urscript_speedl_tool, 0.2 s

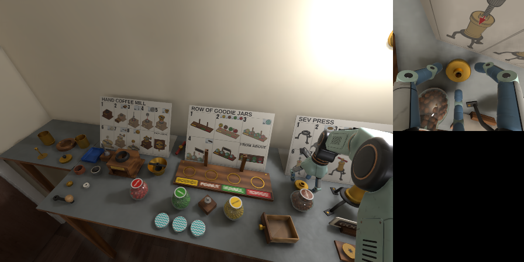R 495 669 439, -1 100 -1, 92 0 -39, 71, tips 0 -44 147, 38 21 146, -37 22 146. Base. Camera 707, 0 64 77, 100 0 0

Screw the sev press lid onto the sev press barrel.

speedl(in_tool([-0.005, 0.004, 0.074, 0.00, 0.00, 0.00]), a=5)
rq_move(145)
set_thumb([0.000, 0.025, 0.000])
set_index([-0.020, -0.010, 0.000])
set_middle([0.020, -0.011, 0.000])
set_base([0.000, 0.000, 0.00])
